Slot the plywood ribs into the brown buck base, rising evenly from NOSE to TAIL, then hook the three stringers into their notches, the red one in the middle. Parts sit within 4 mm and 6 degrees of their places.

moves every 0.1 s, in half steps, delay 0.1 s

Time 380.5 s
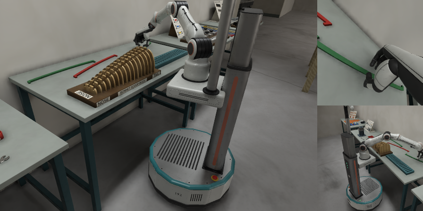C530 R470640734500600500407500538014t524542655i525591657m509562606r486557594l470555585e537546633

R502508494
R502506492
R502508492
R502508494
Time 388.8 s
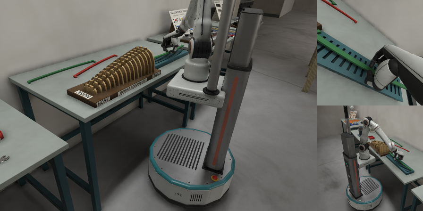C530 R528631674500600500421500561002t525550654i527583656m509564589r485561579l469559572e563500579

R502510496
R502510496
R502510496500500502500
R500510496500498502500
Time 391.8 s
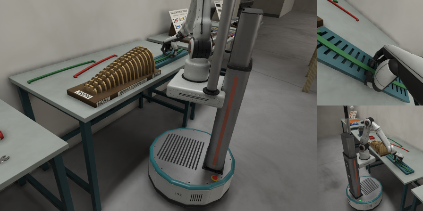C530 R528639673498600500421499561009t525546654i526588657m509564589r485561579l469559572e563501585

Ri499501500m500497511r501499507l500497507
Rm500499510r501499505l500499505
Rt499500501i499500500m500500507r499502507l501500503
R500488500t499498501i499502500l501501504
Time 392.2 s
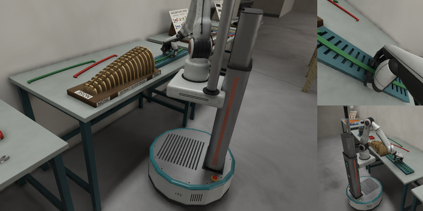C530 R528639673498600500421499561010t525544654i525589657m509561602r487559586l469556579e563501585

R500470500m500501503
R500452498t500498500r500499502l500500502
R500438498498502500500l500500502
R502442500496506500500r500499501
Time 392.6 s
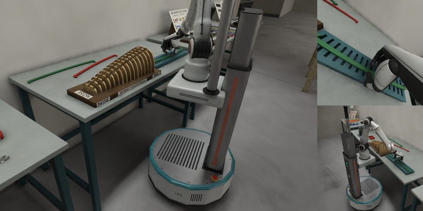C530 R528631673498600500421498561013t524542655i524591657m509562605r486559592l469556582e563499578

R502460500494510500500r500499502l501500502
R502476502492516500500l501499501
R502488504488522501500r500499501l501499501
R504492504486526501500
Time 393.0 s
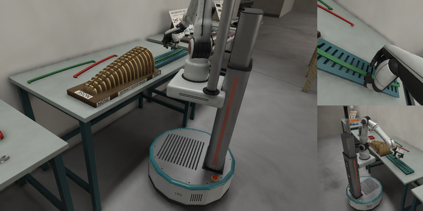C530 R528623673498600497426501567014t524542655i524591657m509562605r486558593l470556584e563499574

R504494504486530501500
R504492504488532501500
R504492504488534501500
R504492506488534501500
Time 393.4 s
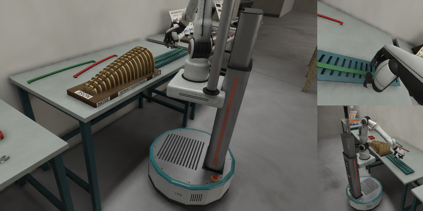C530 R529622674495599486443508581014t524542655i524591657m509562605r486557594l470556585e563499573

R504492506488534503500
R504494506488534501500
R502494504490534501500
R502494504490534501500
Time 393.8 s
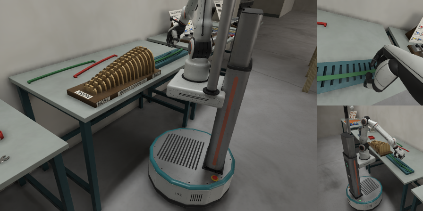C530 R530621675488597478466517593014t524542655i524591657m509562605r486557594l470556585e563498572

R502494504490536501500
R502496504490536501500
R502498502490534501500
R502498500490534499500
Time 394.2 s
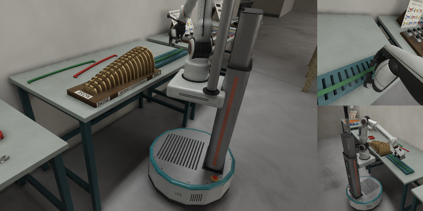C530 R530620675480595474496525597014t524542655i524591657m509562605r486557594l470556585e562498572

R502498500490534499500
R502498500492536498500
R500500500492536498500
R500500498492534498500
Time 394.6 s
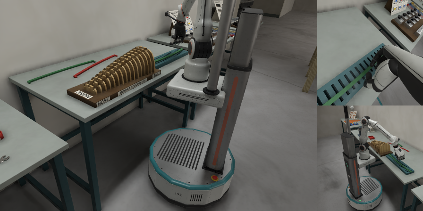C530 R531619676474593474519531593014t524542655i524591657m509562605r486557594l470556585e562498572

R502500498492534496500
R500500498492536496500
R500500498492534496500
R500500498492536494500
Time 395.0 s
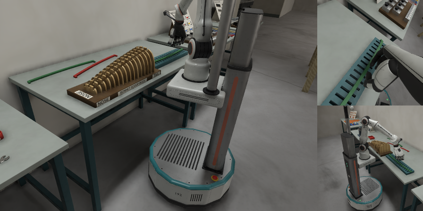C530 R530619676468592476544536582014t524542655i524591657m509562605r486557594l470556585e561499573

R500500498492536494500
R500500496494536494500
R498500496494534494500
R498500496494534494500
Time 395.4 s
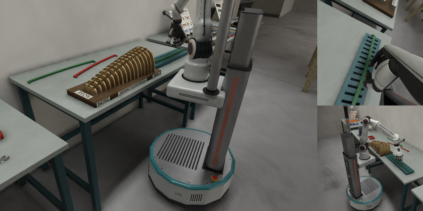C530 R531620675465592481566538565014t524542655i524591657m509562605r486557594l470556585e559499575

R498500496494534494500
R498498496494536492500
R498498496494536492500
R496498496496534494500
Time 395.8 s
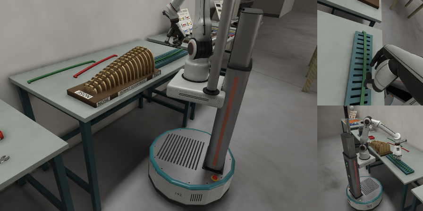C530 R530619675465593487583537542014t524542655i524591657m509562605r486557594l470556585e557500578

R498500496496534494500
R496500494496536492500
R496498494496536492500
R496498496496534492500
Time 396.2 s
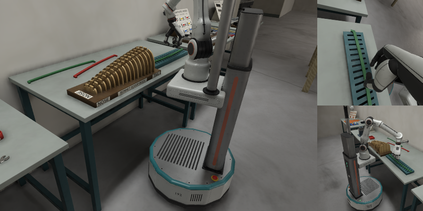C530 R530619675468594494593533516014t524542655i524591657m509562605r486557594l470556585e555501582

R496500496496536494500
R496500496498536494500
R496498496498534492500
R496500494496534492500
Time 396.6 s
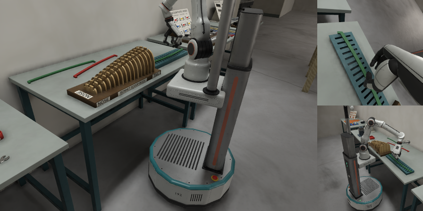C530 R529619674473596501595527486014t524542655i524591657m509562605r486557594l470556585e551504589

R496502494496534492500
R496500496498534492500
R494500496498534492500
R494504494498534492500
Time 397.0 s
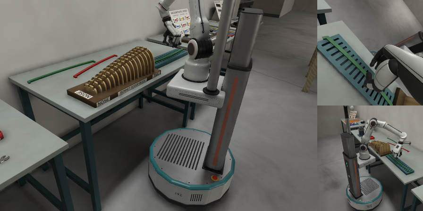C530 R528619674479598505591521463014t524542655i524591657m509562605r486557594l470556585e549506593

R496514494498530492500
R498526496500524494500
R498542498500516496500
R498548498500510498500
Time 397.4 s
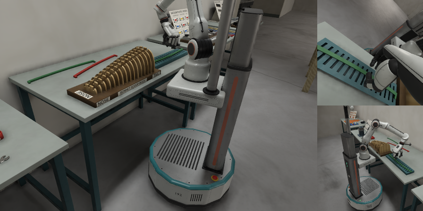C530 R528623673487599508581515443014t524542655i524591657m509562605r486557594l470556585e545509599

R500542498
R502528498500502502500
R502512498
hold
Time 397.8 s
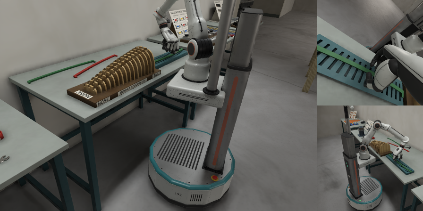C530 R528632673489599508578514438014t524542655i524591657m509562605r486557594l470556585e544512603

hold
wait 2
R500500498
R502506498500498500500
R502510498
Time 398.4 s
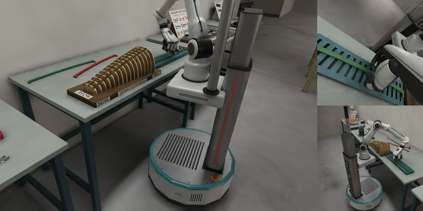C530 R528632673488599508578514439014t524542655i524591657m509562605r486557594l470556585e544512603

R502510498498498502500
R502508498
R502510498
R502508498
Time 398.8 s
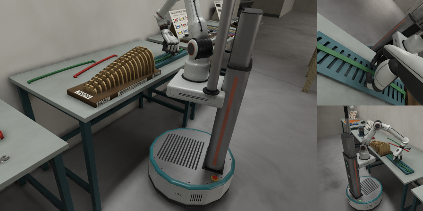C530 R528635673487599507578514440014t524542655i524591657m509562605r486557594l470556585e543513604

R502506498
R500504498
R500504498
R500504500
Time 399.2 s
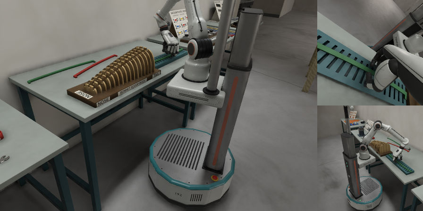C530 R528636673487599507578514439014t524542655i524591657m509562605r486557594l470556585e543513605

R502506500
R502506498
R500506498
R500504498
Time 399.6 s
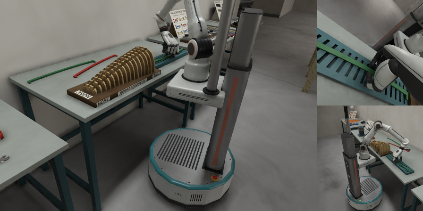C530 R528638673487599507578514439014t524542655i524591657m509562605r486557594l470556585e543514606

R500498498
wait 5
R502500500t500502500i500498500
R500502500t500505500i501495500
hold
